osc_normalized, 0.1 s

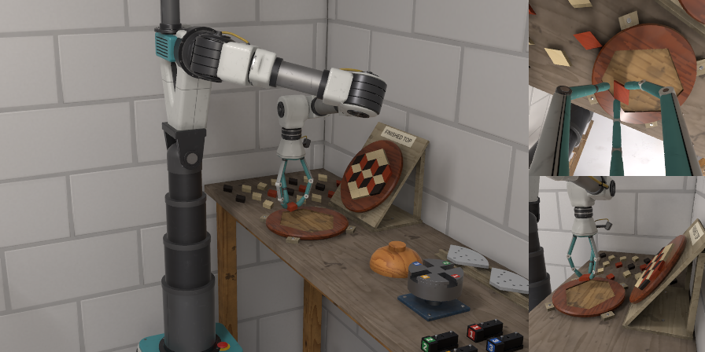R 306 -83 860, -1 1 -100, -4 -100 -1, 34, tips 0 -22 199, 21 12 200, -21 12 200. Base. Camera -618 -1912 1596, 40 87 -30, 91 -42 0

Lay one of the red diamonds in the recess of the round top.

[0.054, -0.117, 0.002, -0.001, -0.001, -0.114, 0.79, 0.000, 0.000, 0.000, 0.000, 0.000, 0.000, 0.000, 0.000, 0.000, 0.000, 0.000, 0.000]
